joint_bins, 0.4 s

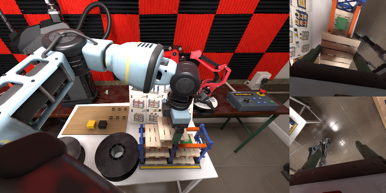R joints 111 87 -66 127 -77 107 -138, 338 -409 313, 0 -1 -100, 0 -100 1, 110. L joints 129 23 -102 105 102 -81 18, 448 63 239, -1 1 -100, -88 -47 0, 99. Torso joints 431. Base. Head 27 40. Camera 177 39 600, 68 35 -64, 45 -89 0

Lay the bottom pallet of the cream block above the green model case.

128 128 128 128 128 128 128 255 116 87 128 75 126 129 114 207 128 128 128 128 128 128
